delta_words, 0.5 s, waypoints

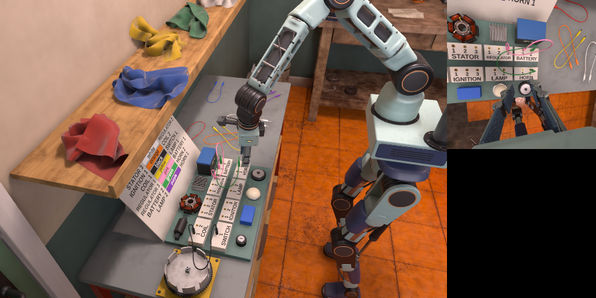R 47 770 839, -4 97 24, -3 -24 97, 40. Base. Camera 1721, -2 66 75, 100 3 0

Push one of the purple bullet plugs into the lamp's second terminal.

R right 50 down 36 away 197 tipaway 15 ccw 14 tipright 22 B500500500
